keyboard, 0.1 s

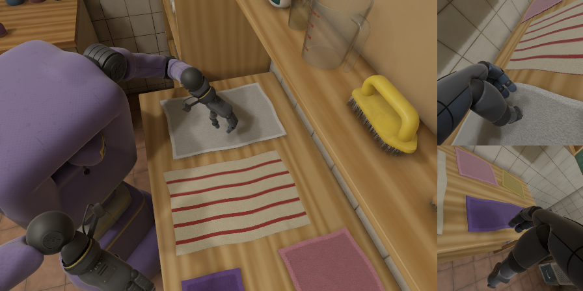R -189 645 139, 0 100 0, 86 0 -51, 83, tips 17 -11 104, 26 92 107, 7 92 107. L 15 753 655, 8 100 -2, -94 8 34, 28, tips 16 -18 105, 26 -62 107, 7 -62 107. Camera 821, 0 80 61, 100 0 0

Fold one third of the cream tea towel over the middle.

L> d15 s10 q3
